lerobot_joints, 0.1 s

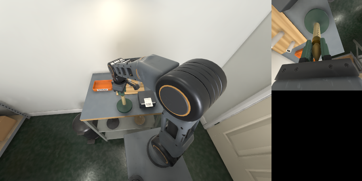R joints -27 4 115 0 60 -37, 390 166 180, 0 0 -100, -90 44 0, 21. Torso joints 411. Base. Camera 14 153 652, 61 -12 -78, -19 -98 0
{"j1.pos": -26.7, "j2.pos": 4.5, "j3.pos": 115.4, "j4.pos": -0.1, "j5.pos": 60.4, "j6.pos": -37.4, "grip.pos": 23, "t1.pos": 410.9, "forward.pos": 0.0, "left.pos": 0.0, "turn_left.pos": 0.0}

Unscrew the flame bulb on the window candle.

{"j1.pos": -26.5, "j2.pos": 4.3, "j3.pos": 115.7, "j4.pos": -0.1, "j5.pos": 60.2, "j6.pos": -64.7, "grip.pos": 14, "t1.pos": 410.9, "forward.pos": 0.0, "left.pos": 0.0, "turn_left.pos": 0.0}
